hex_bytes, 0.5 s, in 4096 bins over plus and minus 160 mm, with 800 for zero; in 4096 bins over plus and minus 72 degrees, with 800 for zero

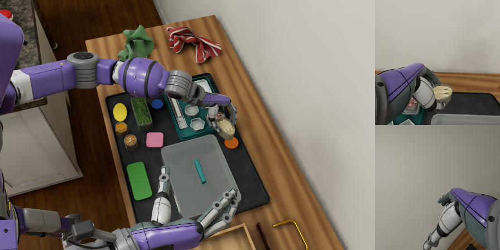R 36 519 209, 37 13 92, 93 -7 -37, 96, tips 15 -12 123, 21 106 124, 4 106 125, -13 107 122. L 156 907 567, 32 84 -44, -81 0 -59, 38, tips 15 -20 124, 24 -73 125, 7 -73 125, -10 -42 56. Base. Camera 1897, 3 85 53, 100 -4 0

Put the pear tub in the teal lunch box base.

8008008008008008000008008008008008008008008008008008008003287B155378B8018B5C28800800800800800800800800800800800800800800800
